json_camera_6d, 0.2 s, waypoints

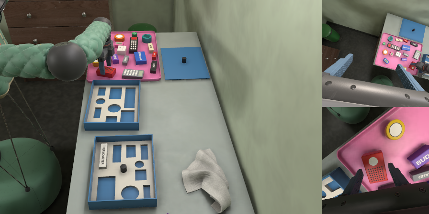R -257 -183 1640, -2 76 65, 27 -62 74, 64. L -338 -798 1689, 41 65 63, 14 64 -75, 110. Base. Camera 966, 2 -76 -65
{"right": {"position": [-0.257, -0.183, 1.640], "rotation": [-0.962, -0.188, 0.198, 0.273, -0.619, 0.737], "gripper": 0.064}, "left": {"position": [-0.338, -0.798, 1.689], "rotation": [0.900, -0.399, -0.175, 0.139, 0.643, -0.753], "gripper": 0.110}, "base": [0.000, 0.000, 0.000]}

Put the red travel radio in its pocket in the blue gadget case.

{"right": {"position": [-0.257, -0.176, 1.647], "rotation": [-0.962, -0.188, 0.198, 0.273, -0.618, 0.737], "gripper": 0.064}, "left": {"position": [-0.338, -0.799, 1.689], "rotation": [0.900, -0.399, -0.174, 0.139, 0.643, -0.753], "gripper": 0.110}, "base": [0.000, 0.000, 0.000]}
